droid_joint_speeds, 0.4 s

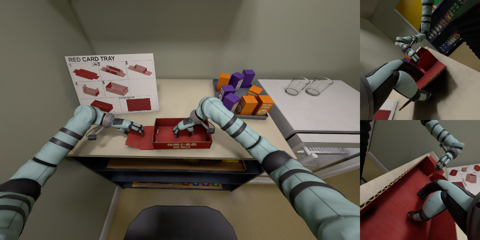R joints 51 25 -36 93 99 -95 -8, 466 -11 15, 0 0 -100, -1 100 0, 44, tips 13 11 104, 18 68 105, 4 68 105. L joints 30 50 -16 91 138 -90 -45, 460 213 31, 1 -42 -91, -3 91 -42, 39, tips 12 -13 104, 18 -65 105, 3 -65 105. Torso joints 233. Base. Head 1 42. Camera 145 3 504, 65 1 -76, 2 -100 0

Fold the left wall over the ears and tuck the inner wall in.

[0.00, 0.00, 0.00, 0.00, 0.00, 0.00, 0.00, 0.40, 0.000, 0.000, 0.000, 0.000, 0.000, 0.000, 0.000, 0.000, 0.000, 0.24, 0.05, -0.08, 0.31, -0.10, 0.18, 0.41, 0.51, 0.003, 0.000, 0.002, 0.000, 0.000, 0.000, 0.000, 0.000, 0.000, 0.000, 0.000, 0.000, 0.000, 0.00, 0.00]
